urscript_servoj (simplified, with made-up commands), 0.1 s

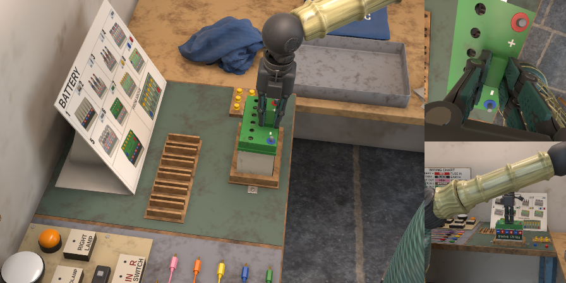R joints 133 58 50 125 -75 -76 -57, 596 -276 151, 4 -1 -100, -91 -42 -3, 22. Torso joints 605. Camera 124 715 1133, 38 -60 -70, -83 -55 2
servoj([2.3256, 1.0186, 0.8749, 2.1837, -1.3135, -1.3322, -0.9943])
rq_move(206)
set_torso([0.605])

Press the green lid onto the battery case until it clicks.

servoj([2.3219, 1.0176, 0.8727, 2.1816, -1.3161, -1.3279, -0.9951])
rq_move(255)
